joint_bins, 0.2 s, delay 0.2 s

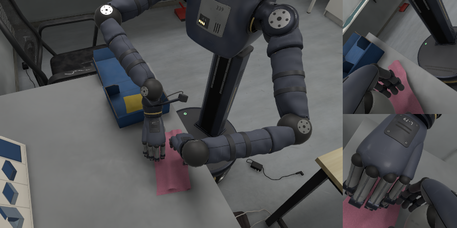R joints 80 7 -105 86 55 -42 49, 511 138 848, -3 4 -100, 66 75 1, 40, tips 15 19 125, 21 74 125, 4 74 125, -12 74 122, -28 77 109. L joints 48 44 -54 86 99 -93 -99, 464 211 844, 5 -7 -100, 66 75 -1, 40, tips 15 -20 124, 21 -74 126, 4 -74 125, -13 -75 122, -27 -77 109. Torso joints 697. Base. Camera 861 469 1633, -49 -41 -77, -69 72 6

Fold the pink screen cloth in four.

125 123 128 119 129 131 124 107 128 128 128 128 128 128 128 128 128 128 128 128 128 128 128 125 127 127 128 126 131 128 107 128 128 128 128 128 128 128 128 128 128 128 128 128 128 128 128 128 128 128
